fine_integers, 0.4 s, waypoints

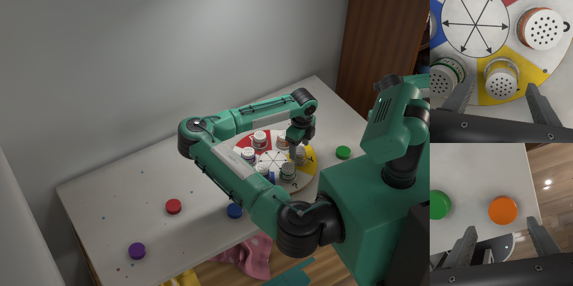R 433 -269 77, 0 1 -100, -1 -100 -1, 69. L 500 1 68, -1 -1 -100, 51 -86 0, 70. Base. Camera -598 686 1465, 65 -23 -73, -38 -92 -4
43263,-26946,7739,-31345,97,-50,6948,50046,125,6838,30282,8263,-151,7037,0,0,0

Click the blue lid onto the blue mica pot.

43269,-26982,7731,-31343,98,-46,6948,48524,3907,12194,30288,8262,-160,7038,4,1,-4
